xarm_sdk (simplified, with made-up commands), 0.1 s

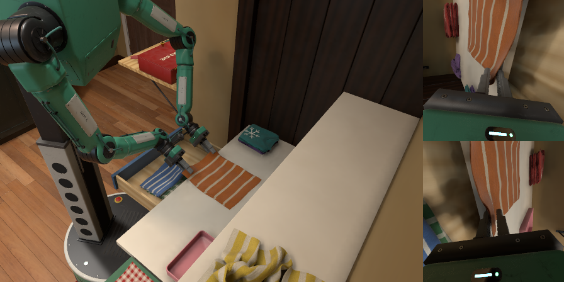R 411 42 799, 79 -36 -51, 46 -22 86, 13. L 487 184 804, 75 -44 -50, -42 27 -87, 15. Base. Camera 649 -884 1812, -12 75 -66, 98 18 3
right.set_servo_cartesian([410.8, 42.1, 799.5, 120.3, -0.5, 65.4])
right.set_gripper_position(101)
left.set_servo_cartesian([487.4, 184.5, 803.7, -120.0, 0.9, -120.8])
left.set_gripper_position(116)
base.move(0.0, 0.0, 0.0)

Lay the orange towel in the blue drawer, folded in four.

right.set_servo_cartesian([408.7, 42.6, 796.7, 120.3, -0.5, 65.4])
right.set_gripper_position(70)
left.set_servo_cartesian([488.2, 184.2, 801.7, -120.0, 0.8, -120.9])
left.set_gripper_position(73)
